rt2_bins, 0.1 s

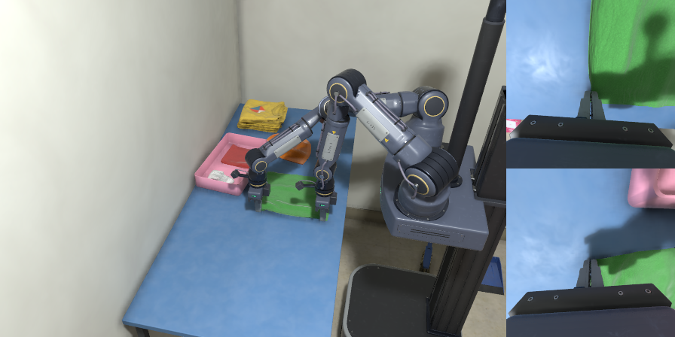R 608 75 15, 0 0 -100, 3 -100 0, 2. L 364 66 16, -3 0 -100, 3 -100 0, 2. Base. Camera 246 1287 1159, 24 -76 -60, -96 -27 -3

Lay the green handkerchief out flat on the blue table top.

0 128 128 131 128 128 128 242 128 128 130 128 128 128 242 128 128 128
